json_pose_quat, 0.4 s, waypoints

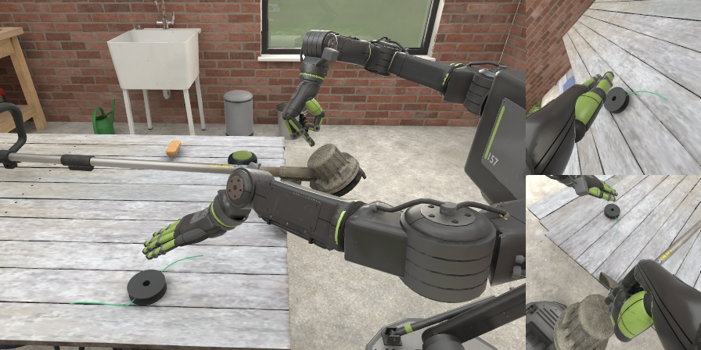R 451 -183 244, -40 24 -89, 90 29 -33, 0, tips 21 44 81, 18 48 125, 6 44 74, -10 40 66, -22 39 60. L 684 74 108, 4 -1 -100, -98 18 -4, 31, tips 55 -104 74, 27 -145 95, 5 -154 101, -17 -145 97, -40 -124 84. Camera 538 591 620, 3 -85 -52, -100 -4 0
{"right": {"position": [0.451, -0.183, 0.244], "rotation": [0.238, -0.597, -0.766, 0.032], "gripper": 0.000, "thumb": [0.021, 0.044, 0.081], "index": [0.018, 0.048, 0.125], "middle": [0.006, 0.044, 0.074], "ring": [-0.010, 0.040, 0.066], "little": [-0.022, 0.039, 0.060]}, "left": {"position": [0.684, 0.074, 0.108], "rotation": [0.012, -0.641, 0.767, -0.016], "gripper": 0.031, "thumb": [0.055, -0.104, 0.074], "index": [0.027, -0.145, 0.095], "middle": [0.005, -0.154, 0.101], "ring": [-0.017, -0.145, 0.097], "little": [-0.040, -0.124, 0.084]}}

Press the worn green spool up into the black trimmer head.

{"right": {"thumb": [0.021, 0.045, 0.081], "index": [0.017, 0.048, 0.125]}, "left": {"position": [0.707, 0.077, 0.051], "rotation": [0.016, -0.640, 0.768, -0.023], "thumb": [0.056, -0.104, 0.075], "index": [0.027, -0.146, 0.095], "middle": [0.005, -0.155, 0.101], "ring": [-0.017, -0.145, 0.098], "little": [-0.040, -0.125, 0.084]}}
